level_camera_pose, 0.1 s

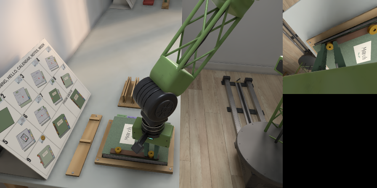R 35 618 431, 0 100 0, -95 0 31, 20. Base. Camera 659, 0 64 77, 100 -1 0
R509654358500600500405500531020 B500500500

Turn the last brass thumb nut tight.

R509654358500600500406500535000
